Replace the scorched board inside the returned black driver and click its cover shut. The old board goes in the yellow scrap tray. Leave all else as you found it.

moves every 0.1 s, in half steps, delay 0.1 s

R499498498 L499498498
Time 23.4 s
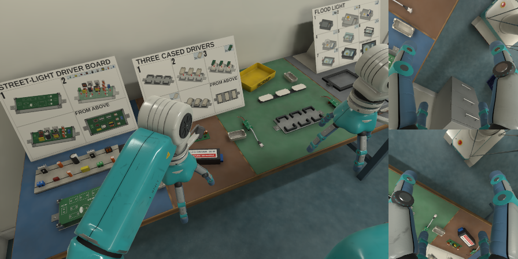C547 R586618343501600500402501482126t500427623i572500623m500572623r428500623e657576353 L487620316501600499598500519126t500573623i573500623m500427623r427500623e466588251

Ri502500499r498500499
Ri509500496r491500496
Ri512500494r488500494 L502496499
Ri520500487r480500487
hold
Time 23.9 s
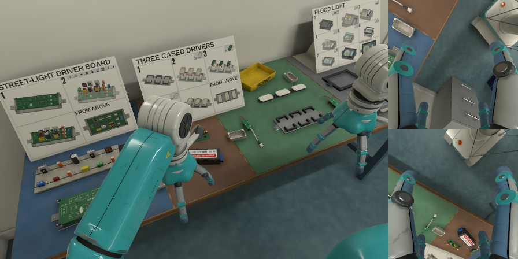C547 R586618343501600500402501482126t500427623i582500619m500572623r418500619e656576353 L487620316501600499598500519126t500573623i573500623m500427623r427500623e466588251

Ri511500492r489500492
Ri506500496r494500496
hold
Rt500501500m500499500 Lt500499500i499500500m500501500r501500500
R504506500501504504500t500505500m500495500 L503518497t500491500i491500500m500509500r509500500e492524501
R510520504506510510500 L507550497t500488500i488500500m500512500r512500500e484548504
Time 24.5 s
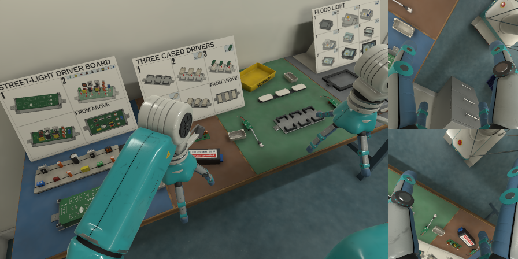C547 R586618343501600500402501482126t500428623i595500609m500572623r405500609e656576353 L487620316501600499598500519126t500572623i572500623m500428623r428500623e466587251

R514530509508516514500t500505500m500496500 L516578498t500489500i489500500m500511500r511500500e486552502
R514532509509516516500t500504500m500496500 L529592501t500492500i489500500m500511500r511500500e490540502
R514530507507516517500t500503500m500496500 L542592507t500494500i489500500m500511500r511500500e490542517
R512530508507516517500t500503500m500496500 L554584517t500495500i496500500m500504500r504500500e487556542
R513532510506516515500t500503500m500496500 L565574528502502499500t500495500i496500500m500504500r504500500e488578567
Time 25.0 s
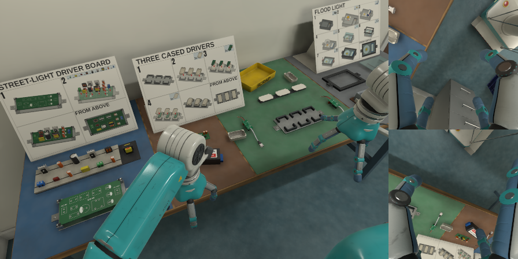C547 R589626346489599507401489494115t500435623i595500610m500564624r405500610e665579356 L493641317500600499598500519098t500557624i555500624m500445624r445500624e462599253

R512532508506516515500t500503500m500496500 L576562534t500499500i499500500m500501500r501500500e498582587
R514532507505516517500t500503500 L585550539t500494501i482500499m500518499r518500499e511566601
R514532509505516517500t500503500m500496500 L589538544t500499500i498500500m500502500r502500500e522546610
R514528509505516517500t500503500 L592526547t500495499i493500499m500507499r507500499e532530612
R514532507505514517500t500503500m500496500 L592518547t500499499i506500500m500494500r494500500e540520609
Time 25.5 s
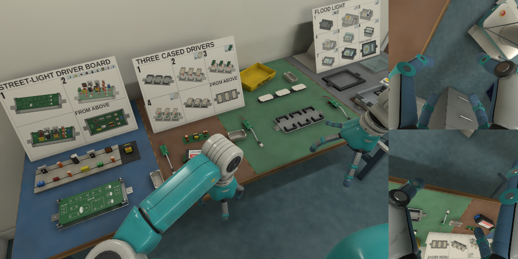C547 R592635349476596515404474508105t500440624i595500610m500559624r405500610e675584359 L514657327500600499598500517081t500550624i544500623m500456623r456500623e463617277

R514532507505514517500t500503500m500496500 L593510549e547504606
R514532507503514518500t500503500m500496500 L594504551502502499500t500501500e559500604
R514532507503514518500t500503500m500496500 L594498551e566492599
R514530507503514518500t500503500m500496500 L594494551e571488592
R514532509503514518500t500503500m500496500 L594492553e575492584
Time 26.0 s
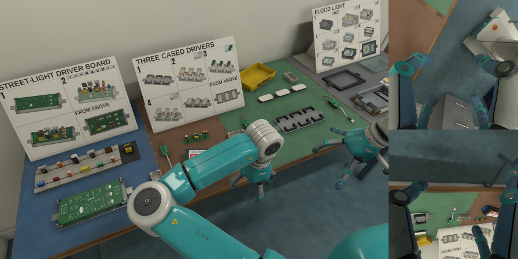C547 R595644351463590522411458520095t500445623i595500610m500553624r405500610e684591360 L539660341500600500599500517085t500549623i549500623m500451623r451500623e477618306

R514532509501514519500t500503500m500496500 L593488553e577482575
R512532508501514519500t500503500m500496500 L593484553e581472569
R514532507501514519500t500503500m500496500 L593480553e587476562
R514532507501514519500t500503500m500496500 L592480551
R513528506501512519500t500503500m500495500 L590478552
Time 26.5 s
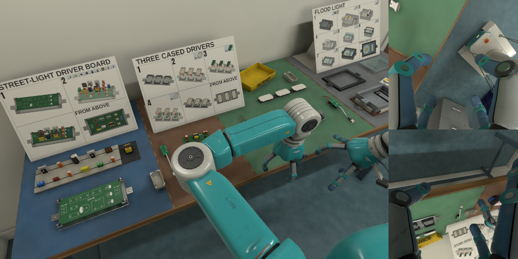C547 R599654354451582529423444530085t500449623i595500610m500548623r405500610e693602361 L565658356500600500599500517085t500549623i549500623m500451623r451500623e499613327

R510522504502508514500t500503500m500495500 L579480546
R505508502500504506500t500503500m500495500 L564482537
Rt500503500m500495500 L539488521
Rt500504500m500495500 L516492507
Rt500505500m500495500
